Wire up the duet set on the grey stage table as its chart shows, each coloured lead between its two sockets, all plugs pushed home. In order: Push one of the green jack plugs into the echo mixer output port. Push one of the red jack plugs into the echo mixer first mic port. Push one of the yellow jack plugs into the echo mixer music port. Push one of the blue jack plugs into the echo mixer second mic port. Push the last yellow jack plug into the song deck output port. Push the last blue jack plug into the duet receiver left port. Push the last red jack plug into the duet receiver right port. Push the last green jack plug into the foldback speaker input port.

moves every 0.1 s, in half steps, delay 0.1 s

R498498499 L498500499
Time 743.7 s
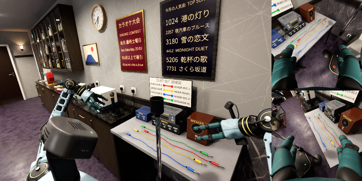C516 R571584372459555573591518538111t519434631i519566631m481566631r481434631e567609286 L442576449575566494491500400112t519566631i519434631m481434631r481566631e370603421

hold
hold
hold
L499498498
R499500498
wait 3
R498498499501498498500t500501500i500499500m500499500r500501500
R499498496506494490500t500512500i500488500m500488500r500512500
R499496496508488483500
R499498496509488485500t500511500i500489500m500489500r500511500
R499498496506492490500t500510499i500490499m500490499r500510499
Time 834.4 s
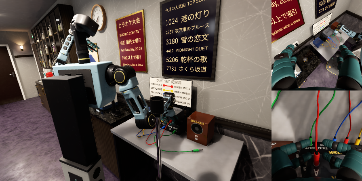C516 R555637480500600501426500568023t519480609i519520609m481520609r481480609e509592418 L413488566575566501501500400112t519566631i519434631m481434631r481566631e345514531

R498488494t500493503i500508503m500507503r500493503
R496468491
R490456471511506493500
R484456440527514485500
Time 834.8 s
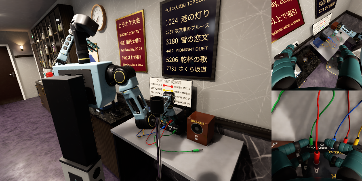C516 R554636479500600501426500568033t519475611i519524611m481524611r481476611e509592418 L413488566575566501501500400112t519566631i519434631m481434631r481566631e345514531

R485468405542528472500t500499500e387502383
R493480372550540460500e340488362
R519486350535552452500e339476383
R554490343505560447500e381476424
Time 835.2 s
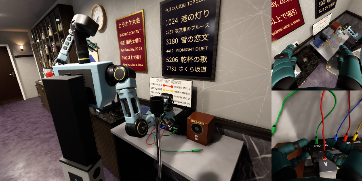C516 R553631469512598518434494575038t519473612i519527612m481527612r481473612e495593404 L414488566575566501501500400112t519566631i519434631m481434631r481566631e345514531

R581506353479566460500e452490475
R600530370463568485500e524508521
R601558395467564515500e570518548
R591580420481556538500e597518563
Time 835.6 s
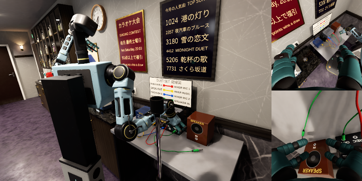C516 R565632444537593504465510593038t519473612i519527612m481527612r481473612e483591395 L413488566575566501501500400112t519566631i519434631m481434631r481566631e345514532

R572588442499546550500
R553582457509536551500
R539568469514526544500
R528550480512518532500
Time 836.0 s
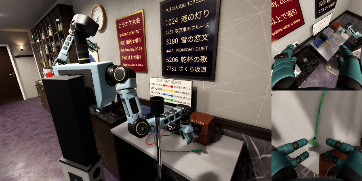C516 R575644436516599495484508598038t519473612i519527612m481527612r481473612e498593404 L414488566575566501501500400112t519566631i519434631m481434631r481566631e345514532

R518532489510512522500
R511516493
hold
R501502498
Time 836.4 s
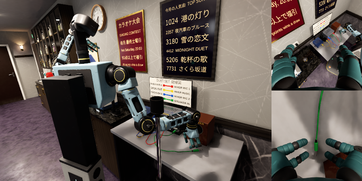C516 R578651433500600500492500600038t519473612i519527612m481527612r481473612e506592408 L414488566575566501501500400112t519566631i519434631m481434631r481566631e345514532

hold
hold
hold
R499526498t500502498i500497498m500498498r500502498
R499550496
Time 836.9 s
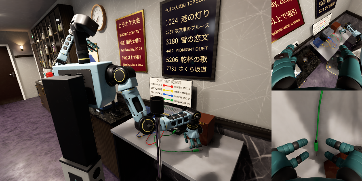C516 R579651433500600500492500600038t519473612i519527612m481527612r481473612e506592408 L413488566575566501501500400112t519566631i519434631m481434631r481566631e345514532

R499566496500502500500t500502498i500497498m500498498r500502498
R498566499t500503498i500497498m500497498r500503498
R498552499t500503499i500497499m500496499r500503499
R498538499t500504499i500496499m500496499r500504499
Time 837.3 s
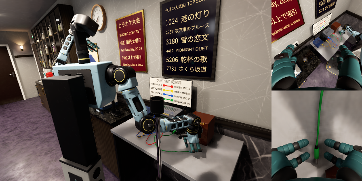C516 R579661433499600500493500600032t519476609i519524609m481524609r481476609e507592410 L414488566575566501501500400112t519566631i519434631m481434631r481566631e345514532

R499522498t500505500i500495500m500495500r500505500
Rt500505500i500495500m500495500r500505500
Rt500505500i500495500m500495500r500505500
Rt500505500i500495500m500495500r500505500
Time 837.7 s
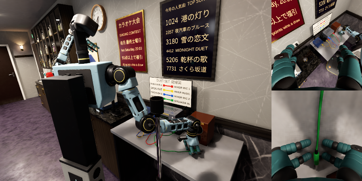C516 R579664433500600500493500600021t519481609i519519609m481519609r481481609e508592411 L413488566575566501501500400112t519566631i519434631m481434631r481566631e345514532

Rt500505500i500495500m500495500r500505500
Rt500505500i500495500m500496500r500504500
Rt500504501i500496501m500496501r500504501
Rt500504501i500496501m500496501r500502501
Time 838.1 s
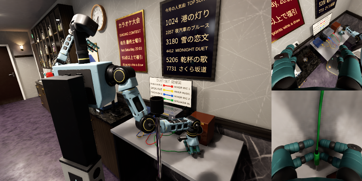C516 R579664433500600500493500600010t519487608i519514608m481514608r481486608e508592411 L413488566575566501501500400112t519566631i519434631m481434631r481566631e345514532

Rt500504501i500496501m500501501r500499501
R498504499t500505500i500495500
R498504499500500500500t500505500i500495500
Rt500505500i500495500m500501500
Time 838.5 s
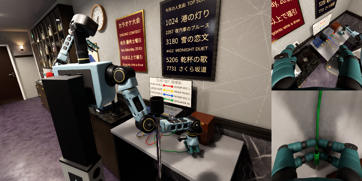C516 R579664433500600500493500600000t519493609i519509609m481514609r481486609e508592411 L413488566575566501501500400112t519566631i519434631m481434631r481566631e345514532

Rt500505500i500495500
Rt500505495i500491493m500490494r500510494
R498502499t500511489i500483484m500482486r500518486
R498486499t500515484i500478476m500478479r500523478
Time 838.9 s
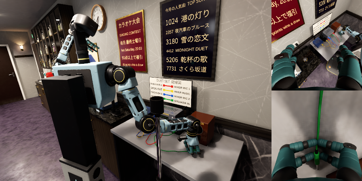C516 R579664433500600500493500600000t519494609i519508609m481512608r481487608e508592411 L413488566575566501501500400112t519566631i519434631m481434631r481566631e345514532

R499468498500494500500t500514486i500479478m500479481r500521480
R499460504500474500500m500480481
R498464509500450500500
R496474516500430500500e509492481
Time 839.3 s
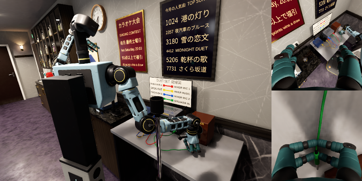C516 R579661433500600500490500600000t519495608i519507608m481510607r481488608e507592409 L414488566575566501501500400112t519566631i519434631m481434631r481566631e345514532

R497482519500420500500
R499488519500420500500
R501490518500428500500
R500492515500442500500
